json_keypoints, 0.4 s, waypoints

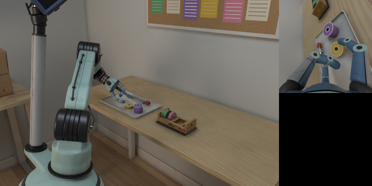R 454 276 81, 37 -78 -51, -22 46 -86, 63, tips 0 28 102, 39 23 147, -39 23 147. Base. Camera -387 -740 629, 63 68 -37, 73 -68 -2
{"arm": {"points": [410.0, 369.1, 141.8, 462.9, 256.4, 116.5, 444.9, 294.7, 44.9], "thumb": [0.0, 28.3, 102.5], "index": [39.5, 22.6, 147.0], "middle": [-38.8, 22.6, 146.9]}, "base": [0.0, 0.0, 0.000]}

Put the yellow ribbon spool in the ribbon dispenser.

{"arm": {"points": [414.4, 361.3, 96.9, 467.3, 248.5, 72.6, 449.5, 286.0, 0.9], "index": [39.7, 22.9, 147.4], "middle": [-38.7, 22.5, 146.9]}}
